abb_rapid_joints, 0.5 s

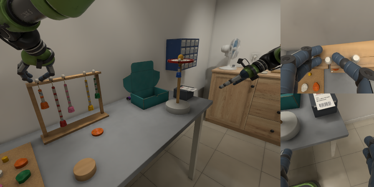R joints 73 -15 97 53 -103 13, 329 -440 168, 70 -13 -70, -19 -98 0, 126, tips 0 -75 146, 12 74 147, -12 74 147. L joints 16 42 43 41 -68 37, 824 361 291, 70 15 -70, -8 -95 -29, 17, tips 0 17 145, 12 -17 146, -12 -17 147. Torso joints 824. Base. Camera 171 430 396, 67 -66 -35, -71 -70 -4
T_ROB_R: MoveAbsJ [73.1,-15.3,96.6,53.5,-103.4,12.9], vmax, fine, tool0;
T_ROB_R: g_MoveTo 126.1;
T_ROB_R: Set_thumb [0.0,-74.9,145.6];
T_ROB_R: Set_index [11.5,73.6,146.7];
T_ROB_R: Set_middle [-11.5,73.7,146.7];
T_ROB_L: MoveAbsJ [16.4,42.3,43.0,41.5,-67.8,36.8], vmax, fine, tool0;
T_ROB_L: g_MoveTo 16.8;
T_ROB_L: Set_thumb [0.0,17.1,145.4];
T_ROB_L: Set_index [11.5,-16.8,146.4];
T_ROB_L: Set_middle [-11.5,-16.8,146.6];
Set_torso [824.4];
Set_base [0.0,0.0,0.0];

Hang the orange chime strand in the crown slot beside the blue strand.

T_ROB_L: MoveAbsJ [16.2,41.8,43.6,41.2,-67.9,37.2], vmax, fine, tool0;
T_ROB_L: g_MoveTo 5.0;
T_ROB_L: Set_thumb [0.0,13.9,145.4];
T_ROB_L: Set_index [11.5,-7.6,146.5];
T_ROB_L: Set_middle [-11.5,-12.4,146.9];
Set_base [0.1,-0.1,0.0];
